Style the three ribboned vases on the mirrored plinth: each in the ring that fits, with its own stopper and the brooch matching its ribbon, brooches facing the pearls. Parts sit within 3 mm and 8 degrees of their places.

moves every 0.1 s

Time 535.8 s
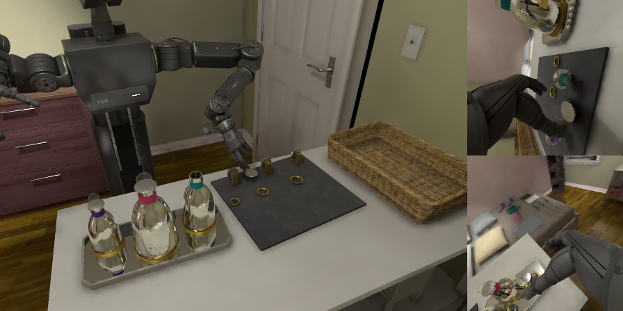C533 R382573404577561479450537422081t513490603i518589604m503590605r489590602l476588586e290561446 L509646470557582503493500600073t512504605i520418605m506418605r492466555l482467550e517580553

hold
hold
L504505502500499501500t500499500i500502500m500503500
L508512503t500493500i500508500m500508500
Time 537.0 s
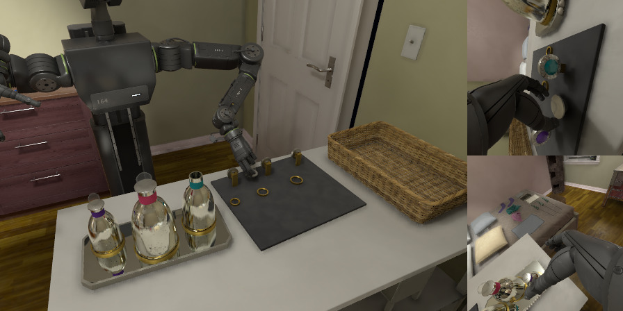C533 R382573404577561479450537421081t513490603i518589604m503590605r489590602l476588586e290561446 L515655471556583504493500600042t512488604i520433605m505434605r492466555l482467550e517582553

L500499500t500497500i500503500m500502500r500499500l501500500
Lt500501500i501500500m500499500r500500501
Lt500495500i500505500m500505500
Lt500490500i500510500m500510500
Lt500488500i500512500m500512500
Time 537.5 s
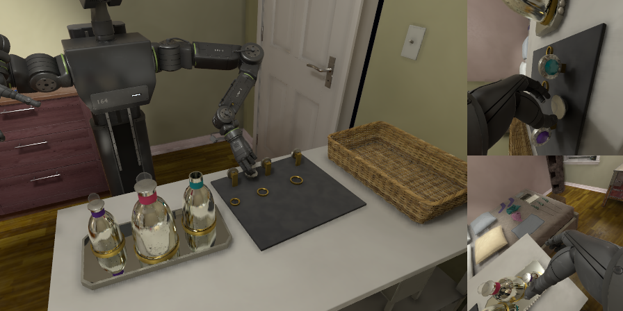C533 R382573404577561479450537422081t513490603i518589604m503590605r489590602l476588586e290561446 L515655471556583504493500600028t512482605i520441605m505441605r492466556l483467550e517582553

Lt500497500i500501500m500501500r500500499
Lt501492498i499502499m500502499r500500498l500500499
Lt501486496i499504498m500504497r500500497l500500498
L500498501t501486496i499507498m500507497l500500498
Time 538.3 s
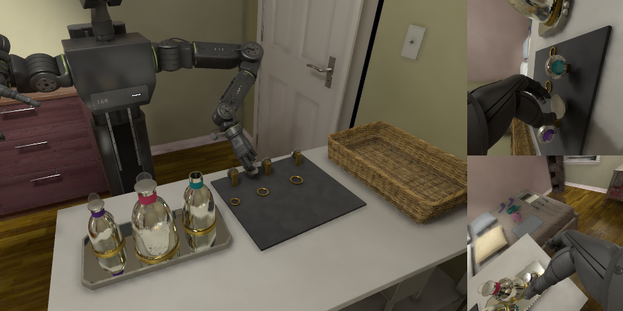C533 R382573404577561479450537421081t513490603i518589604m503590605r489590602l476588586e290561446 L516651471556583504493500600025t513479604i520442605m505442605r492466551l482467546e517581554

L499484501
L500488500r500500498l500499498
hold
hold
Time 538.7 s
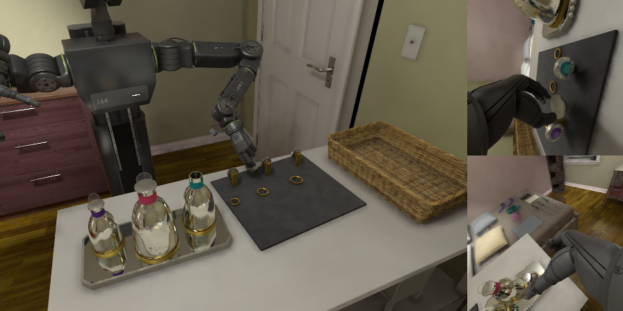C533 R382573404577561479450537422081t513490603i518589604m503590605r489590602l476588586e290561446 L516647471556583504493500600025t513479604i520442605m506442605r492467549l482466544e517580556

Li499507498r500499499l500499499
L499499501
hold
L499498501r499499499l500500499
L499493499500501500500
L498486496500503500500
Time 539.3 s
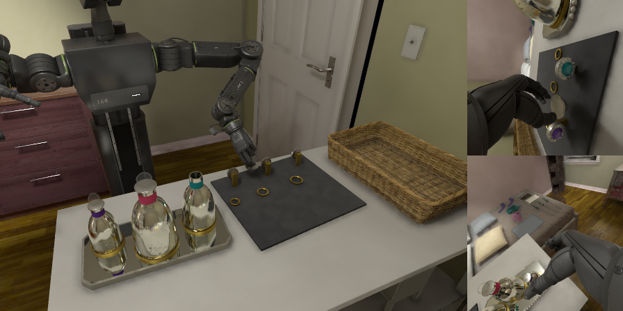C533 R382573404577561479450537422081t513490603i518589604m503590605r489590602l476588586e290561446 L515646470556583504493500600025t513479604i520442605m506442605r491465548l482465543e517580556

L494474488500506500500
L490462480500509500500
Re499500500 L485452472500512500500e502483487
L482447468500515500500
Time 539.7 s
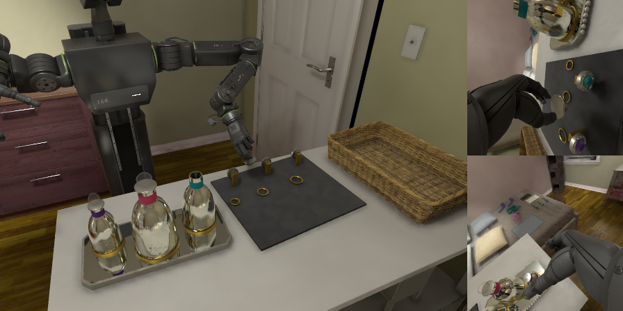C533 R382573404577561479450537421081t513490603i518589604m503590605r489590602l476588586e290561446 L512633463556583498504500600025t513479604i520442605m506442605r491465548l482465543e517577555

L479445466500517500500
L477445466500518500500
L474447465500517500500
L471450464499517500500e498475469
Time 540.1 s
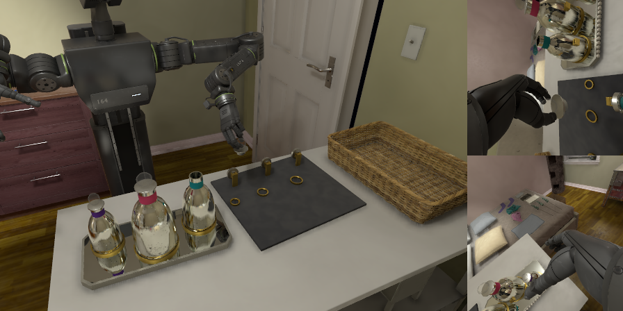C533 R382573404577561479450537422081t513490603i518589604m503590605r489590602l476588586e290561446 L504615451554583487525499597025t513479604i520442605m506442605r491465548l482465543e518570547

L466456462499517500500
L463462459499517500500
L460472455500516500500
L458481452500515500500
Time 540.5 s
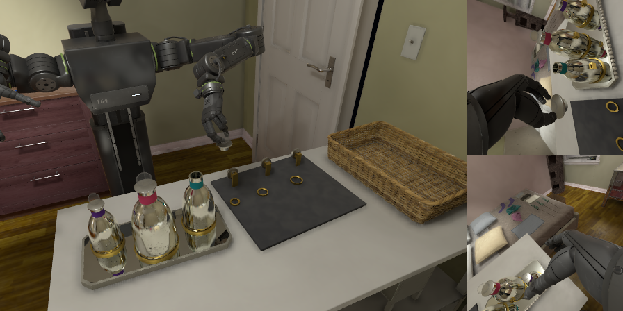C533 R382573404577561479450537422081t513490603i518589604m503590605r489590602l476588586e290561446 L491603435551583476543499590025t513479604i520442605m506442605r491465548l482465543e516561534

L459492453499514500500e486489448
L462500455499512500500e485493452
L468505462499510500500e485497458
R500499502 L475507469499507500500e487500466
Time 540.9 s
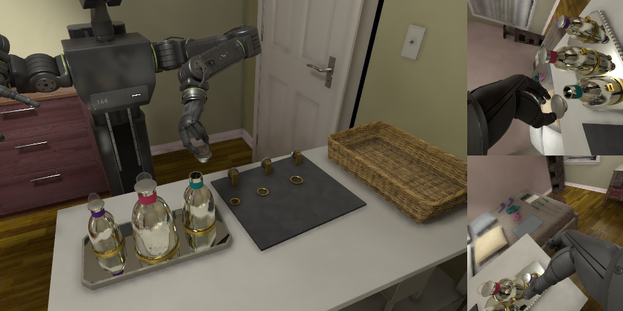C533 R382573404577561479450537422081t513490603i518589604m503590605r489590602l476588586e290561446 L478603420547583470555499583025t513479604i520442605m506442605r491465548l482465543e511558517

L483508479499505500500
L489509487
L495511494499502501500
L498511498
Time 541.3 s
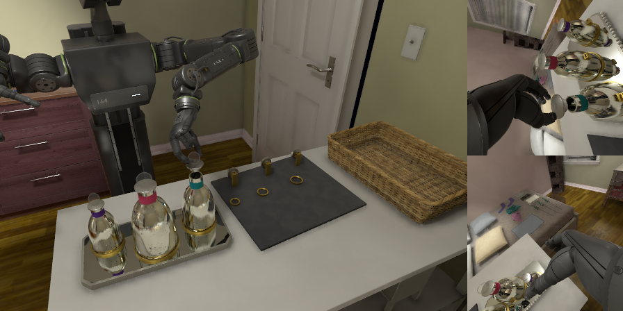C533 R382573404577561479450537422081t513490603i518589604m503590605r489590602l476588586e290561446 L474606415546583467558500581025t513479604i520442605m506442605r491465548l482465543e508559510

L500508501
L501505502500500500500
hold
hold
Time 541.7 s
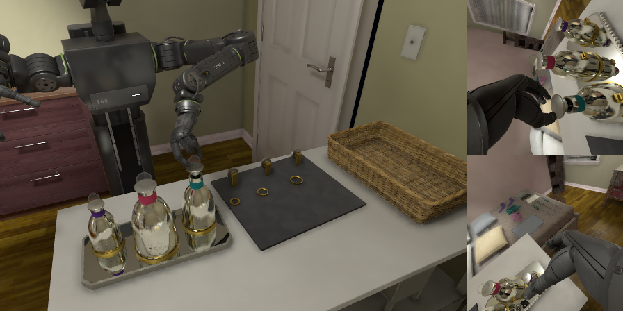C533 R382573404577561479450537422081t513490603i518589604m503590605r489590602l476588586e290561446 L474608415545583467558500581025t513479604i520442605m506442605r491465547l482465543e509561510

hold
L500499501
hold
hold
hold
Lt500486497i500507499r500499499
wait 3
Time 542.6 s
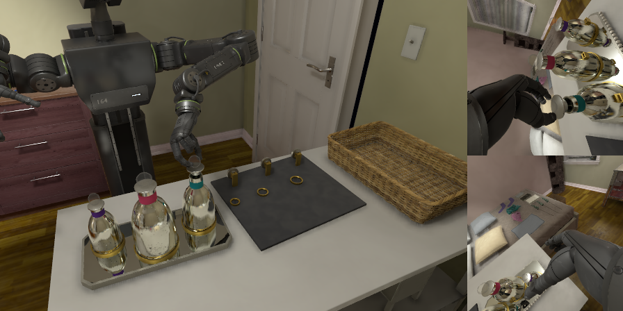C533 R382573404577561479450537422081t513490603i518589604m503590605r489590602l476588586e290561446 L474608415545583467558500581025t512480604i520443605m506442605r491464547l482465543e509561510

hold
hold
hold
L501499502
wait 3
L500501502500500501500t502485496m499508497
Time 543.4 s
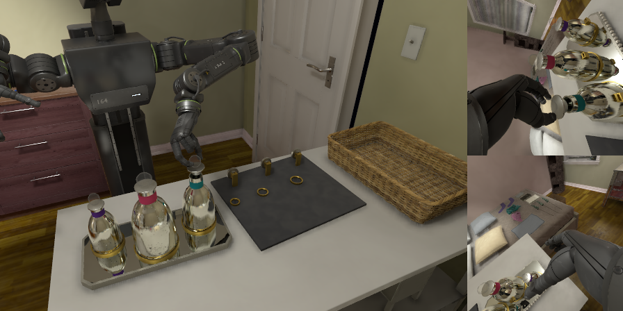C533 R382573404577561479450537422081t513490603i518589604m503590605r489590602l476588586e290561446 L475608415545583467558500581025t512480604i521443605m506442605r491464547l482465543e509561510

L500502502500500502500
L500504502501500504500
L500505501501500504500
L500508501
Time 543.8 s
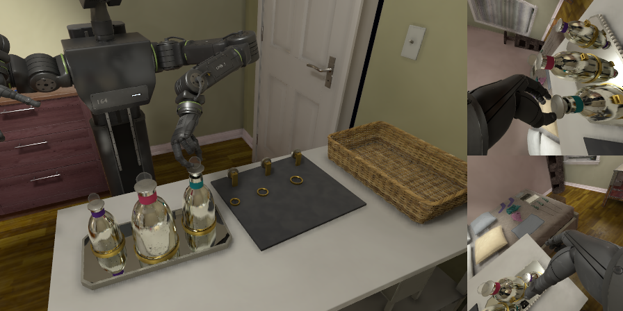C533 R382573404577561479450537422081t513490603i518589604m503590605r489590602l476588586e290561446 L475609415543585468558501581024t513480604i520443605m505442605r491464547l482465543e509562510

L499511501
L499511501
L499509501
L499506501
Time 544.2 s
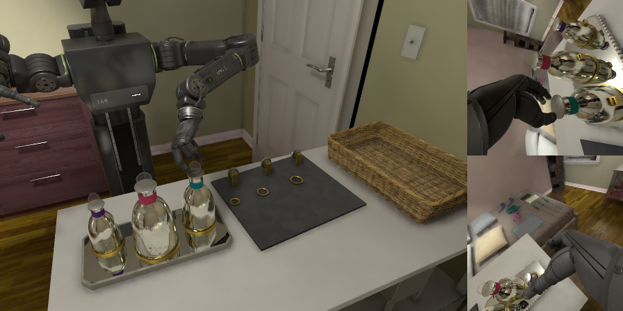C533 R382573404577561479450537422081t513490603i518589604m503590605r489590602l476588586e290561446 L474613415542585468558502581024t513479604i520443605m505442605r491464547l482465543e509564510

hold
hold
hold
Lt501489497i499505498m500505498
L500500502499500500500t500496499i500502499m500502499
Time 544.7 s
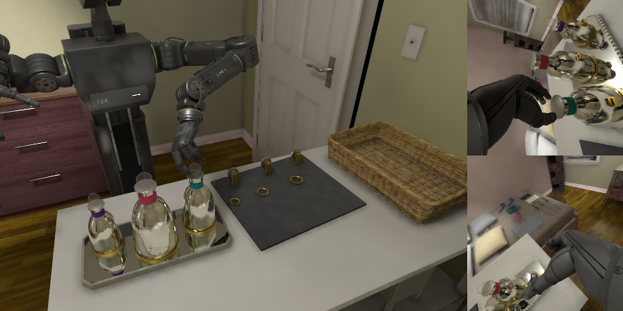C533 R382573404577561479450537422081t513490603i518589604m503590605r489590602l476588586e290561446 L474614415542585468558502581025t513480604i520443605m505442605r491464547l482465543e509564510

Lt500501500i500499500m500499500
Lt500501500i500499500m500499500
L500499501t500501500i500498500m500498500
L499498501t500502500i500497500m500498500
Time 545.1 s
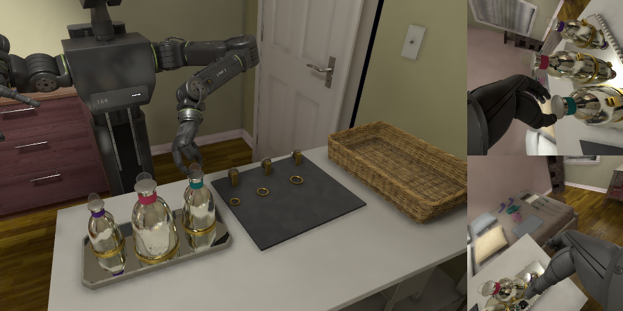C533 R382573404577561479450537422081t513490603i518589604m503590605r489590602l476588586e290561446 L474614415542585468558502581029t512482604i521441605m505440605r491464547l482465543e509564510

L497493503t501505500i500494500m500495500r500501501l500500501
L494487506t501510500i500489500m500490500
L493485509t500514500i500486500m500485500r500501505l500501503
L493486513500501500500t500516500i500484500m500483500r500501504l501503504
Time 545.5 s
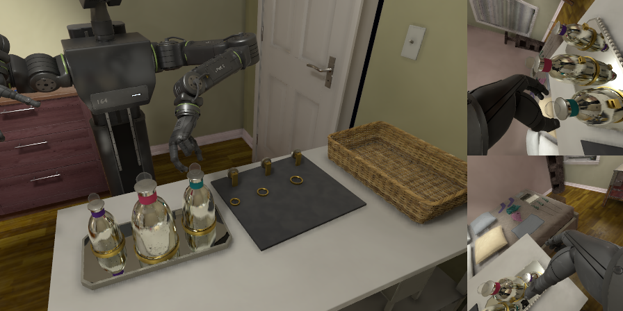C533 R382573404577561479450537422081t513490603i518589604m503590605r489590602l476588586e290561446 L472610416542585468558502581054t513494605i521427605m505427605r491466550l481466545e509563510

L495488523500504499500t500515500i499486500m500485500l501501505e506492517
L498491536499508499500r500501503e511495530
L504498550498512498500e517501548
L511506560497514497500i500499500l500500502
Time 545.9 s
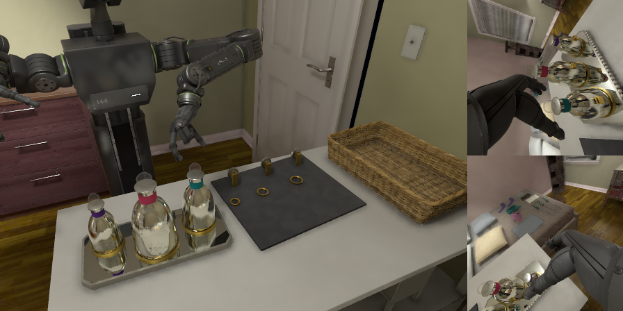C533 R382573404577561480450537421081t513490603i518589604m503590605r489590602l476588586e290561446 L472608429540583462566502575078t513506605i520415605m505415605r492467554l482467549e513561520

L520519561497515496500r500500502
L526530557497516496500
L530540551497515497500
L531545548498515497500
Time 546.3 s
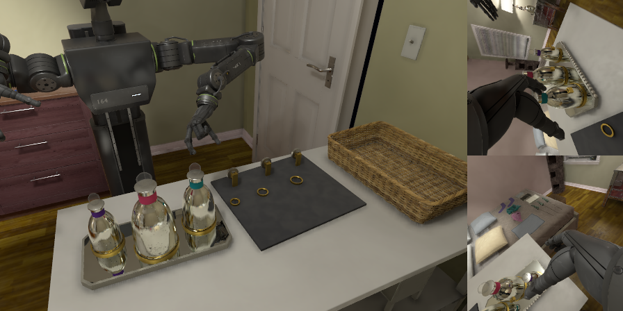C533 R382573404577561479450537421081t513490603i518589604m503590605r489590602l476588586e290561446 L481618447536580452579502561078t513506605i520415605m505415605r492467555l482467550e518569544

L530547546498513497500
L529547545498511497500
L527545541498509498500
L524542537498508498500
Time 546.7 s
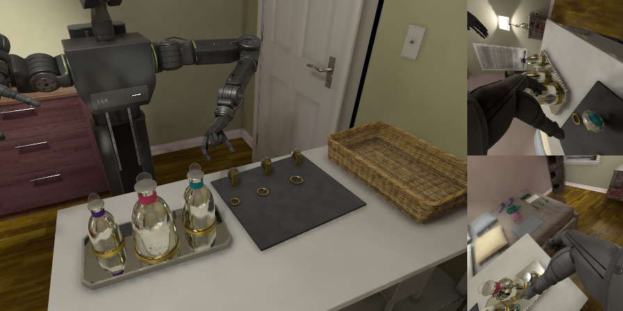C533 R382573404577561479450537421081t513490603i518589604m503590605r489590602l476588586e290561446 L490634462531578445586501550078t513506605i520415605m505415605r492467555l482467550e516576563

L520535530499506498500
L516528523
L511519513500502499500
L506513506
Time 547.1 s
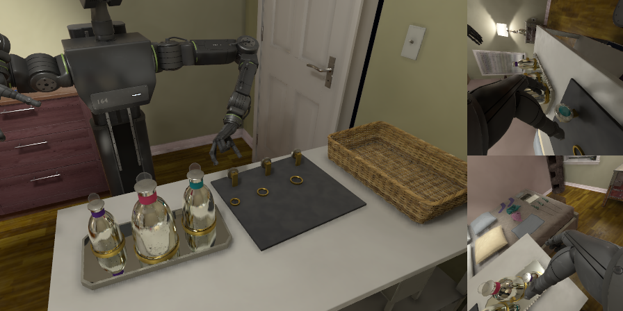C533 R382573404577561479450537421081t513490603i518589604m503590605r489590602l476588586e290561446 L496643469529577443589501546078t513506605i520415605m505415605r492467555l482467550e513579570

L503507502
hold
hold
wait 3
L499499500
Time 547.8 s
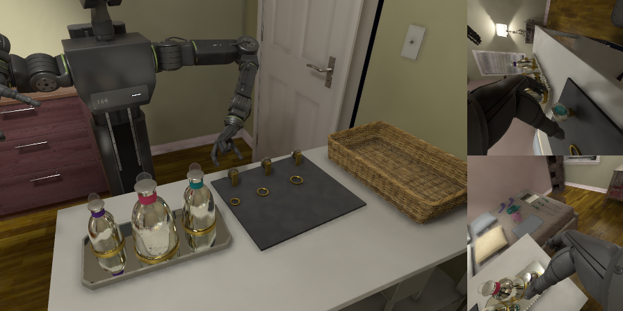C533 R382573404577561479450537421081t513490603i518589604m503590605r489590602l476588586e290561446 L496645469529577443589500546078t513506605i520415605m505415605r492467555l482467550e513579570

hold
L499499500
hold
hold
Lm500501500
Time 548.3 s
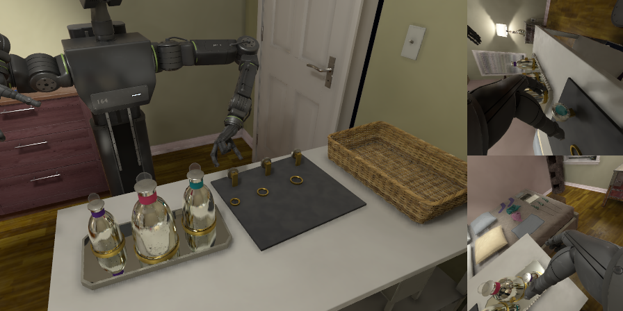C533 R382573404577561479450537421081t513490603i518589604m503590605r489590602l476588586e290561446 L496645469529577443589500546078t513506605i520415605m505415605r492467555l482467550e514579569

Lt500501500i498499500m499512499
Lt500503499i496497499m499535487
Lt500504499i494497499m500544467
Li495497499m501531462
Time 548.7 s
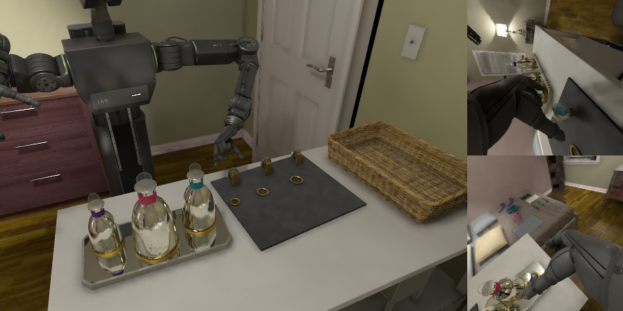C533 R382573404577561479450537422081t513490603i518589604m503590605r489590602l476588586e290561446 L496645469529577443589500546062t513509604i515412604m504458582r492467555l482467550e514579569

Lm501513472
hold
Lm500501496
hold
L500502498t500495501i500506501
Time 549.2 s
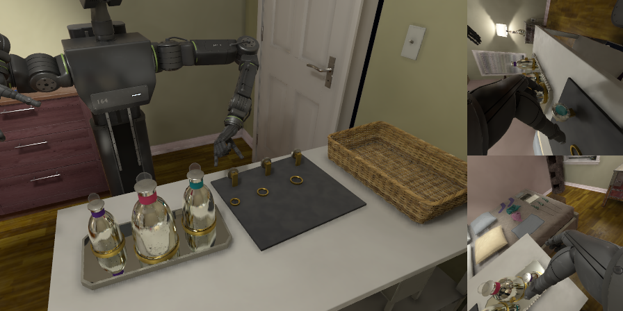C533 R382573404577561479450537422081t513490603i518589604m503590605r489590602l476588586e290561446 L496645469529577443589500546060t513510603i513412604m505464563r492467555l482467550e514579569

L502508495500501499500t500490501i500511501
L504513491t500487501i500512501
L506518487t500489500i500508499
L507518487t500496500i500499500
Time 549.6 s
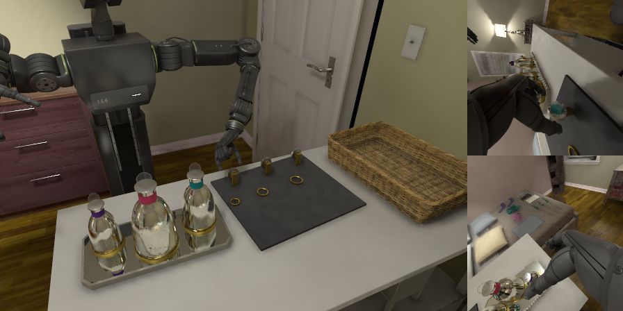C533 R382573404577561479450537422081t513490603i518589604m503590605r489590602l476588586e290561446 L497649466529577443589500545040t513497605i513426606m505464563r492467555l482467550e515579565

L506515489t500490500i500506500m500500498r500499499l500500498
L503509494t500498500i500501500m500499500r500499500l501500500
L501504497t500494500i500507500m500500499l500500499
Lt500503500i500499500m500500501r500500501l500500501
